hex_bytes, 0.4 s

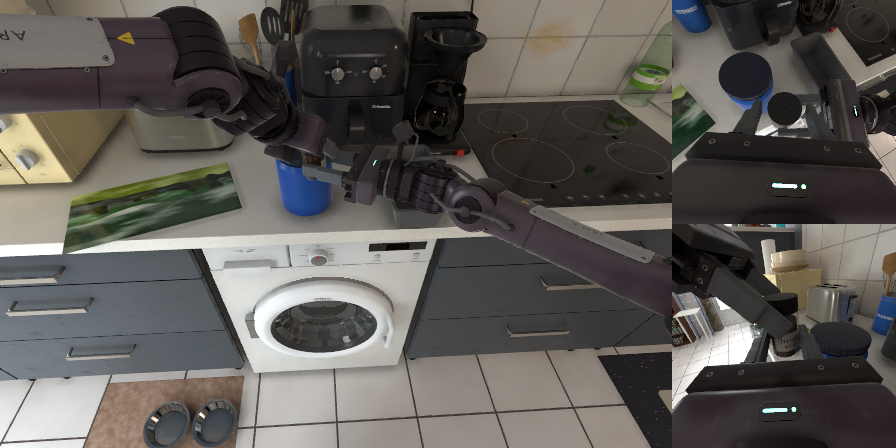R -36 363 506, -94 1 35, 35 0 94, 41. L -39 331 507, 32 71 63, 89 -1 -45, 62. Camera 1483, 0 72 70, 100 0 0

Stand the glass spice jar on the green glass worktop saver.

800800800800800800FCC800800821800800800CD2
